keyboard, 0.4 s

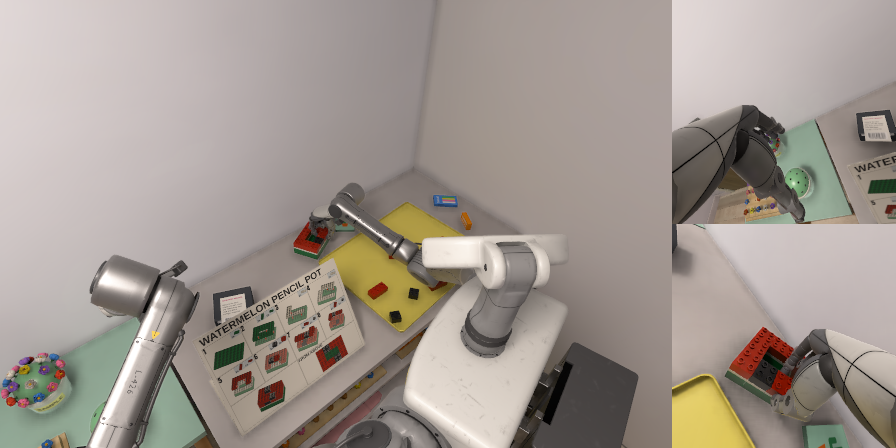R -64 1063 1088, 1 100 0, -92 1 39, 18, tips 15 26 133, 18 73 135, 7 48 67, -11 47 60. L -390 675 458, 0 100 0, 79 0 -62, 104, tips 9 10 133, 25 -112 135, 6 -113 135, -11 -113 131. Base. Camera 1913, -1 68 73, 100 1 0

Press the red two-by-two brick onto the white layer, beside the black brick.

R> d6 r25 s1 z5 thumb 0 -4 0 index 0 6 0 middle 0 -1 4 ring 0 -2 3
